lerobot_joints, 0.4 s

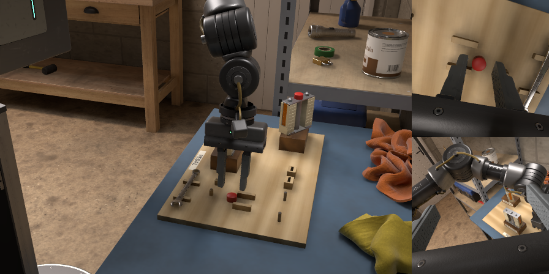R joints 102 44 -53 142 -51 -8 -36, 399 -36 497, 36 90 -23, 91 -40 -15, 110. L joints 97 7 -121 71 -53 17 -96, 622 76 59, 5 -17 -98, -96 -27 0, 32. Torso joints 762. Base. Camera 963 -623 558, -44 77 -46, 87 50 1
{"right_j1.pos": 102.1, "right_j2.pos": 43.7, "right_j3.pos": -52.7, "right_j4.pos": 141.8, "right_j5.pos": -50.5, "right_j6.pos": -8.4, "right_j7.pos": -36.1, "right_grip.pos": 100, "left_j1.pos": 97.0, "left_j2.pos": 7.0, "left_j3.pos": -120.7, "left_j4.pos": 70.7, "left_j5.pos": -53.3, "left_j6.pos": 17.4, "left_j7.pos": -96.0, "left_grip.pos": 29, "t1.pos": 762.1, "forward.pos": 0.0, "left.pos": 0.0, "turn_left.pos": 0.0}

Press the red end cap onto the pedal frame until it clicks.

{"right_j1.pos": 102.1, "right_j2.pos": 43.7, "right_j3.pos": -52.7, "right_j4.pos": 141.8, "right_j5.pos": -50.5, "right_j6.pos": -8.4, "right_j7.pos": -36.1, "right_grip.pos": 100, "left_j1.pos": 96.8, "left_j2.pos": 7.3, "left_j3.pos": -120.7, "left_j4.pos": 71.2, "left_j5.pos": -53.1, "left_j6.pos": 16.8, "left_j7.pos": -95.9, "left_grip.pos": 29, "t1.pos": 762.0, "forward.pos": 0.0, "left.pos": 0.0, "turn_left.pos": 0.0}
